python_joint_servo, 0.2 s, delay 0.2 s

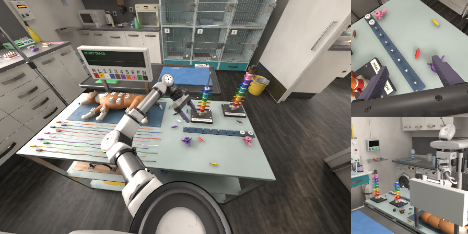R joints -54 72 71 93 62 99 72, 707 -35 148, -32 -64 -70, -90 44 0, 83. Torso joints 635. Base. Camera 250 8 607, 69 7 -72, 10 -100 0
arm.servo_j([-0.949, 1.261, 1.234, 1.618, 1.082, 1.733, 1.258])
arm.gripper.move(0.083)
torso.move(0.635)
base.move(0.000, 0.000, 0.000)

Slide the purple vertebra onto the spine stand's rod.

arm.servo_j([-0.872, 1.437, 1.504, 1.488, 0.932, 1.842, 1.764])
